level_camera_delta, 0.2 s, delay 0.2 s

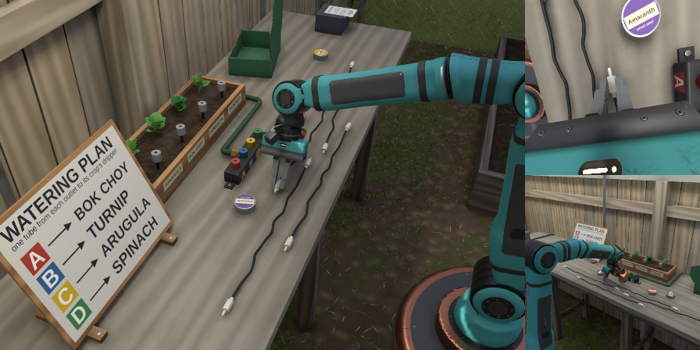R 43 900 1062, -15 92 -36, -94 -3 33, 13. Camera 1778, 0 64 77, 100 0 0

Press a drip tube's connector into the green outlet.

R494481526528473513487
